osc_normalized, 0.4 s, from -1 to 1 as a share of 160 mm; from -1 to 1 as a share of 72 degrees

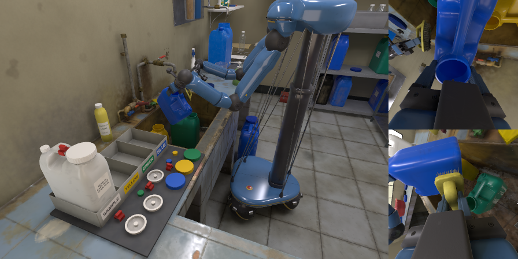R 626 16 464, 20 79 -58, 52 -59 -62, 24. L 607 290 556, 52 -60 -60, 60 76 -24, 76. Base. Camera 139 1403 1039, 25 -81 -53, -96 -29 -1

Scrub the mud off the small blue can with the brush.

[0.000, 0.000, 0.000, 0.000, 0.000, 0.000, 0.69, -0.145, 0.028, -0.243, 0.127, 0.005, -0.104, -0.41, 0.000, 0.000, 0.000]
